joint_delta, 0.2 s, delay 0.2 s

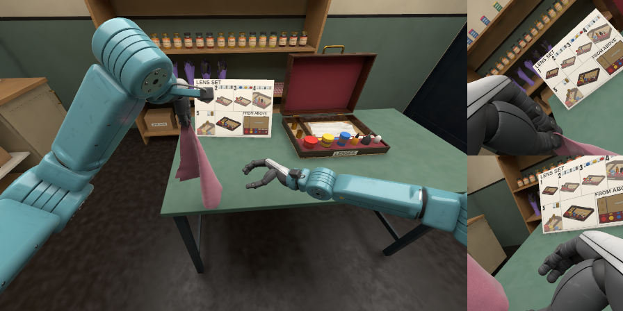R joints 62 50 -87 97 -126 3 -96, 521 -90 137, 0 88 -47, 100 1 1, 50, tips 15 15 124, 21 79 125, 4 80 125. L joints 72 13 -42 109 24 -114 49, 530 80 363, 20 0 -98, -98 0 -20, 0, tips 15 -41 125, 23 -48 125, 5 -47 126. Torso joints 372. Base. Head -5 42. Camera 131 -7 595, 74 -6 -67, -9 -100 0

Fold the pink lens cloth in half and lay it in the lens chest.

R500500500500500500500501t500500500i500500500m500500500 Lt502480492i496512495m500506497 B500500500 E501500
